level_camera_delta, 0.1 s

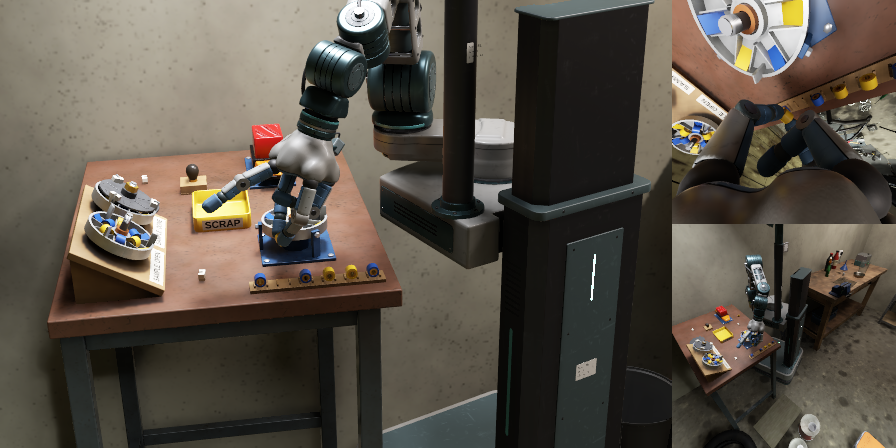R -102 634 1441, -34 93 -14, 32 -2 -95, 10, tips 0 -14 158, -23 0 99, 0 15 159, -123 0 138. Base. Camera 714, -1 40 92, 100 3 0

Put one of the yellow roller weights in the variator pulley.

R497479539503482496490t500504498i500500501m500493497r497500497 B500500500
